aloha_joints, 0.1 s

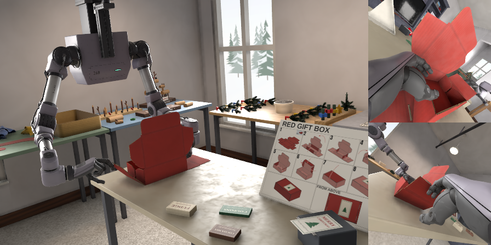R joints 13 28 62 115 -85 -102, 464 -253 826, 23 72 -65, 20 62 76, 55, tips 15 12 125, 24 82 125, 5 82 125, -11 40 66, -27 38 59. L joints 4 8 78 97 -59 -16, 476 81 836, -8 -98 -18, -99 10 -9, 46, tips 15 -16 125, 23 -77 126, 5 -77 125, -11 -40 66, -27 -38 60. Torso joints 493. Base. Camera 1822 -835 1366, -78 58 -23, 61 79 -9
[0.074, 0.138, 1.366, 1.685, -1.034, -0.280, 0.48, 0.015, -0.016, 0.125, 0.023, -0.077, 0.126, 0.005, -0.077, 0.125, -0.011, -0.040, 0.066, -0.027, -0.038, 0.060, 0.232, 0.484, 1.074, 2.006, -1.478, -1.776, 0.57, 0.015, 0.012, 0.125, 0.024, 0.082, 0.125, 0.005, 0.082, 0.125, -0.011, 0.040, 0.066, -0.027, 0.038, 0.059, 0.493, 0.000, 0.000, 0.000]

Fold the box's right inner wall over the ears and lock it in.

[0.074, 0.138, 1.355, 1.688, -1.034, -0.285, 0.47, 0.012, -0.016, 0.125, 0.023, -0.077, 0.126, 0.005, -0.076, 0.125, -0.011, -0.040, 0.067, -0.027, -0.037, 0.060, 0.202, 0.449, 1.268, 1.936, -1.456, -1.632, 0.58, 0.015, 0.011, 0.125, 0.023, 0.081, 0.125, 0.005, 0.082, 0.125, -0.011, 0.040, 0.066, -0.027, 0.038, 0.060, 0.493, 0.000, 0.000, 0.000]
